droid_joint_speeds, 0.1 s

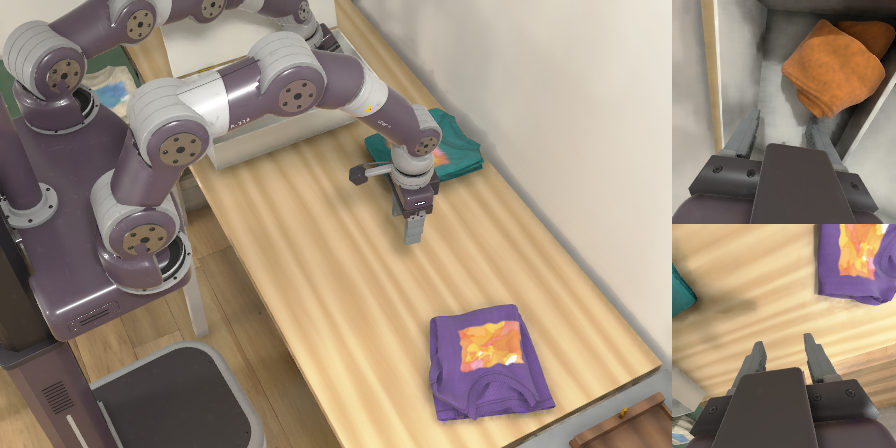R joints 9 27 40 71 0 41 8, 495 -254 189, 0 0 -100, -28 -96 0, 55. L joints 14 85 8 38 -159 -28 55, 678 304 37, 40 -7 -91, -91 6 -41, 66. Torso joints 781. Base. Camera -82 -970 1313, 33 54 -78, 85 -52 0

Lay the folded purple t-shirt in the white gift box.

[0.00, 0.00, 0.00, 0.00, 0.00, 0.00, 0.00, 0.41, 0.01, -0.02, 0.01, 0.01, 0.01, 0.01, -0.02, 0.30, 0.000, 0.000, 0.000, 0.00]
